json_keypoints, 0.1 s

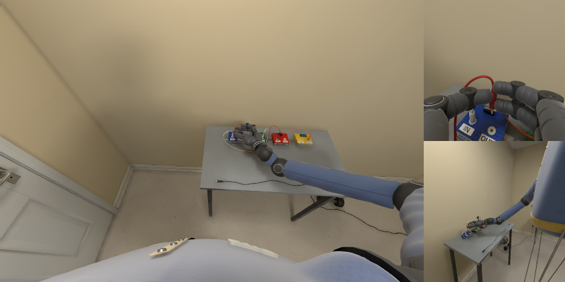R 837 -141 127, 89 38 -24, 39 -92 -1, 1, tips 0 -14 159, 15 7 161, -15 11 161. Base. Camera 130 -3 904, 60 4 -80, 6 -100 0
{"arm": {"points": [729.6, -186.7, 155.7, 832.5, -131.0, 126.8, 840.6, -150.0, 126.5], "thumb": [0.0, -14.3, 159.4], "index": [15.2, 6.6, 160.7], "middle": [-15.2, 11.1, 160.7]}, "base": [0.0, 0.0, 0.000]}

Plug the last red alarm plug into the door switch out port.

{"arm": {"points": [724.6, -178.6, 123.0, 833.6, -131.3, 103.4, 840.0, -150.2, 103.2], "thumb": [0.0, 10.7, 140.0], "index": [15.2, -14.6, 146.2], "middle": [-15.2, -10.1, 146.9]}, "base": [0.0, -0.1, -0.001]}
